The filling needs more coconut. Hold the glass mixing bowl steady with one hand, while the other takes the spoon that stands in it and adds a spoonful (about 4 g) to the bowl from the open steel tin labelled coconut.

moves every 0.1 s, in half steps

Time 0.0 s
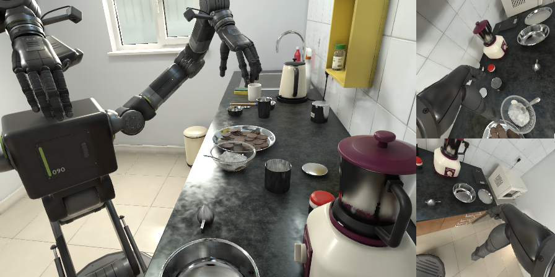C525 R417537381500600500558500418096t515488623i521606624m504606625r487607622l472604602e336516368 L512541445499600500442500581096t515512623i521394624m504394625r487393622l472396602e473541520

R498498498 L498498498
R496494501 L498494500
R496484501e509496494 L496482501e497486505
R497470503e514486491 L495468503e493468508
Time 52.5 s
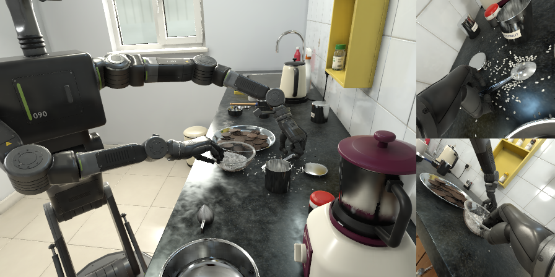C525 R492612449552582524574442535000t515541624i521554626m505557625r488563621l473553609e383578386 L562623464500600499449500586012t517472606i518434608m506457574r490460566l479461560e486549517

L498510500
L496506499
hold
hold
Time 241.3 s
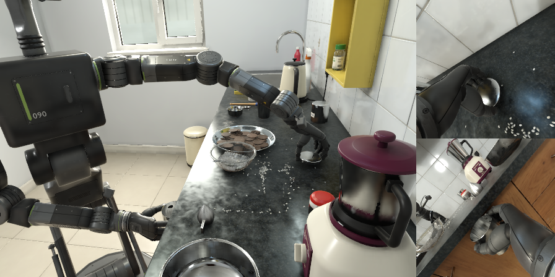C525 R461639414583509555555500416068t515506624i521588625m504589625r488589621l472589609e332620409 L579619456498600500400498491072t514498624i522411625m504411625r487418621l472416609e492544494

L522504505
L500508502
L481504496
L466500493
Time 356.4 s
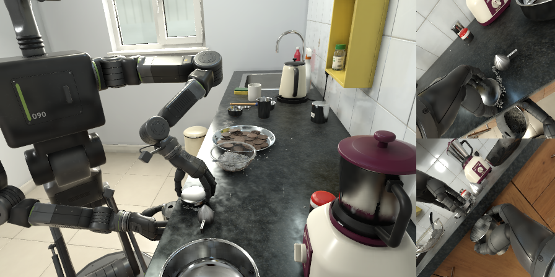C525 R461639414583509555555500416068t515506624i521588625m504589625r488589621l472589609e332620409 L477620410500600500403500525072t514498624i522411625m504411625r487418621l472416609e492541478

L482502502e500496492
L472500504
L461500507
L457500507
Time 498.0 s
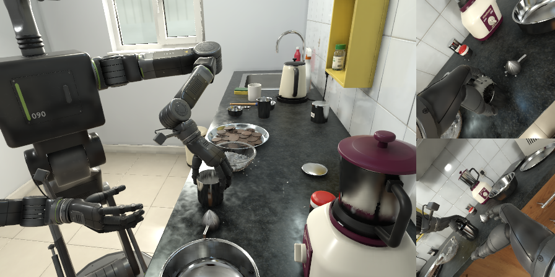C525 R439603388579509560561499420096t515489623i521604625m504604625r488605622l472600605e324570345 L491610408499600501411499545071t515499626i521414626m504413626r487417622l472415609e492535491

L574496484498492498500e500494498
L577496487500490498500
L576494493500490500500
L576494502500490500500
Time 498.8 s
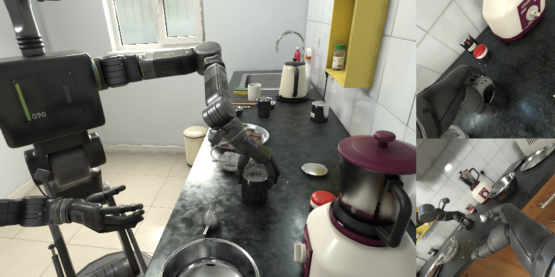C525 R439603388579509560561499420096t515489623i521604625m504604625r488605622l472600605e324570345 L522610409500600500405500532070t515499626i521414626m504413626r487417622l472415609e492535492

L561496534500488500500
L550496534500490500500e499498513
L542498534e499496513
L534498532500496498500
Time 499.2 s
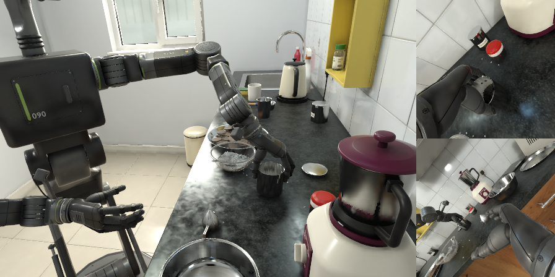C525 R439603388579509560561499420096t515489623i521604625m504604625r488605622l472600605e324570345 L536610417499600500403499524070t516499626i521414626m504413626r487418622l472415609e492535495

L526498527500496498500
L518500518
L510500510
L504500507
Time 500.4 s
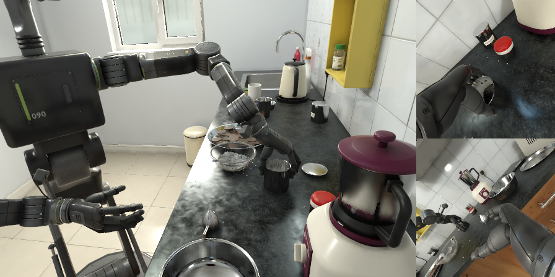C525 R439603388579509560561499420096t515489623i521604625m504604625r488605622l472600605e324570345 L541611421500600500403500522071t515499625i521414626m504413626r487418622l472415609e492536498

hold
hold
hold
hold
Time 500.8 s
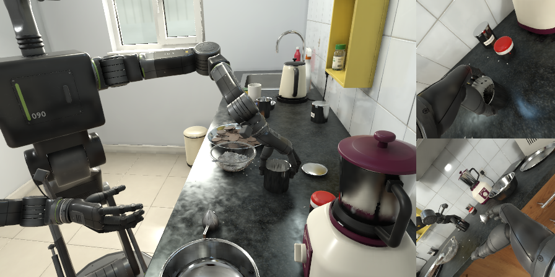C525 R439603388579509560561499420096t515489623i521604625m504604625r488605622l472600605e324570345 L541611421500600500403500522071t515499625i521414626m504413626r487418622l472415609e492536498

L498500500t500492501i499506500m500506500
Lt500499500i500501500m500501500
Lt500501500i500499500m500499500r500499500l500499500
Lt500501500i500498500m500498500r500498500l500498500
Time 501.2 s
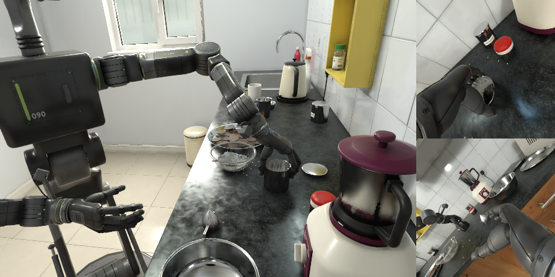C525 R438603388579509560561499420096t515489623i521604625m504604625r488605622l472600605e324570345 L541611421500600500402500522074t515501625i521413626m504412626r487418622l472415609e492536498

Lt500501501i500498500m500498500r500497500
Lt500501500i500498500m500498500r500496500
Lt500506499i500489500m500489500r500489500l501494499
Lt500508498i500487500m500483499r500484500l501488496
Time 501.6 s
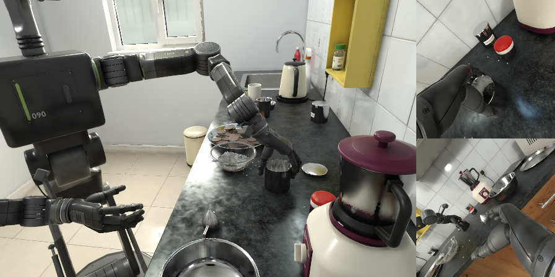C525 R439603388579509560561499421096t515489623i521604625m504604625r488605622l472600605e324570345 L541611421500600500402500522082t515505625i521408626m504408626r487412622l472412609e492536498

Lt500510497i500490499m500487499l500488495
Lt500504498i500495499m500495499r501491500l500491496
Lt500501500m500501500r501495500
Lt500498501l499495497
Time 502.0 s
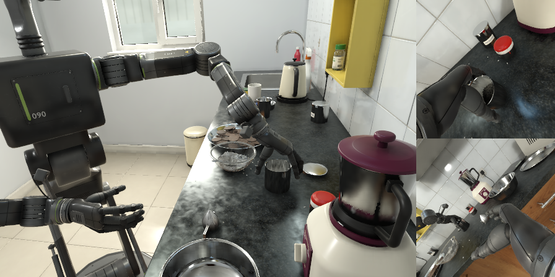C525 R439603388579509560561499420096t515489623i521604625m504604625r488605622l472600605e324570345 L541611421500600500402500522096t515512623i521397625m504396625r488397622l473400605e492536498

Lt500497501
hold
hold
hold
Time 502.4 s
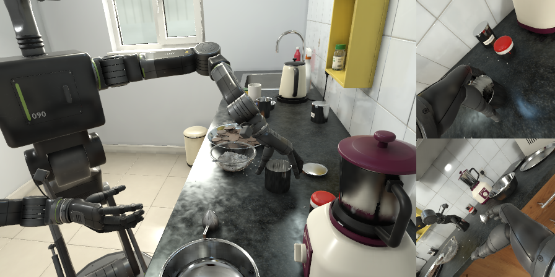C525 R439603388579509560561499420096t515489623i521604625m504604625r488605622l472600605e324570345 L541611421500600500402500522096t515510623i521396625m504396625r488396622l473401605e492536498

hold
hold
L498494500
L498486500
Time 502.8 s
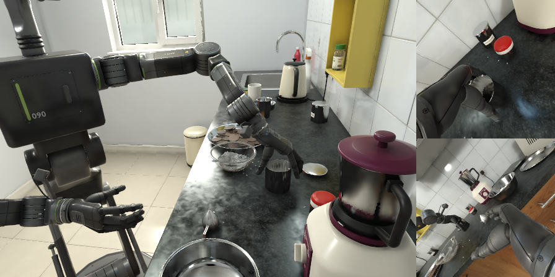C525 R439603388579509560561499420096t515489623i521604625m504604625r488605622l472600605e324570345 L541611421500600500402500522096t515510623i521396625m504396625r488396622l473401605e492536498

L496474501t500499500
L496460501
L494452501
L490448500
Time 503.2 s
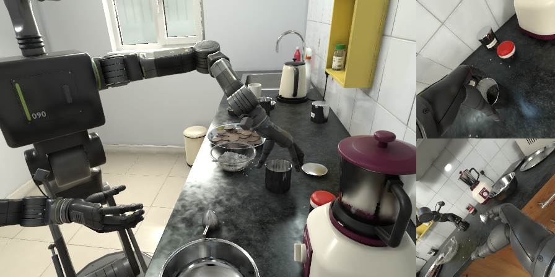C525 R439603388579509560561499421096t515489623i521604625m504604625r488605622l472600605e324570345 L541604421500600500402500522096t515509623i521396625m504396625r488396622l473401605e491534500

L477446499
L459444499
L438446499
L428446499
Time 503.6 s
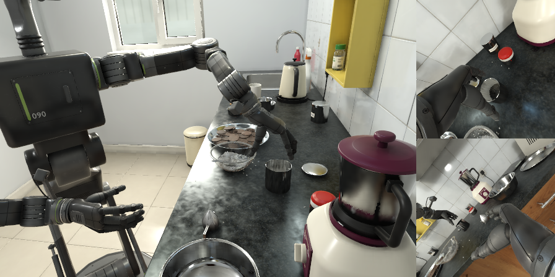C525 R439603388579509560561499421096t515489623i521604625m504604625r488605622l472600605e324570345 L533593421500600500402500522096t515509623i521396625m504396625r488396622l473401605e490532503

L424444498
L424446498
L430452497
L444462498e498484498
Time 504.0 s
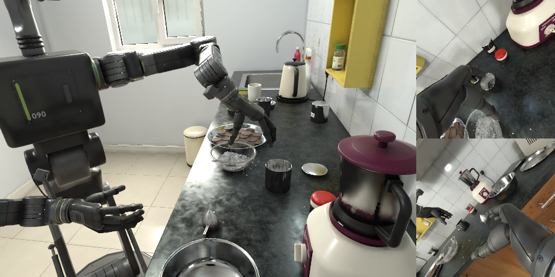C525 R438603388579509560561499420096t515489623i521604625m504604625r488605622l472600605e324570345 L518583421501600500402501522096t515509623i521396625m504396625r488396622l473400605e489529506

L463474500e498486500
hold
L494496499
hold
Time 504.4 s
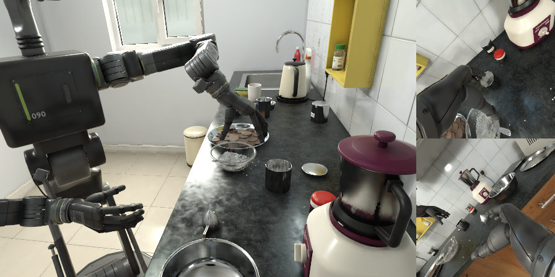C525 R439603388579509560561499420096t515489623i521604625m504604625r488605622l472600605e324570345 L514580421500600500402500522096t515509623i521396625m504396625r488396622l473400605e489528506

hold
hold
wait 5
L498496500500498500500
hold
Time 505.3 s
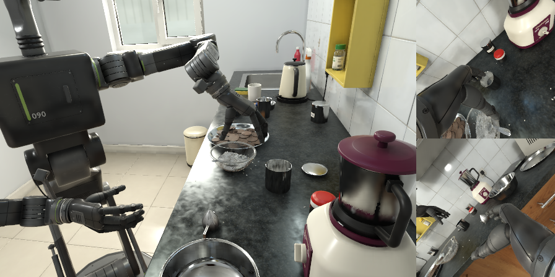C525 R439603388579509560561499420096t515489623i521604625m504604625r488605622l472600605e324570345 L514580420500600500402500522096t515509623i521396625m504396625r488396622l472400605e489528506

hold
L496498501
hold
hold
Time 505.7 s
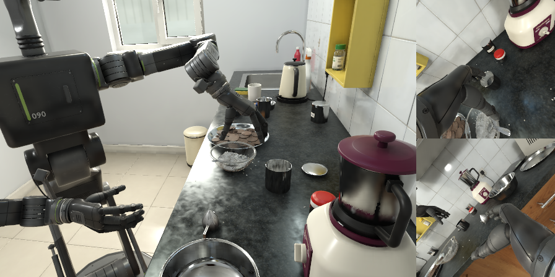C525 R439603388579509560561499420096t515489623i521604625m504604625r488605622l472600605e324570345 L514580420500600500402500521096t515509623i521396625m504396625r488396622l472400604e489528506

done
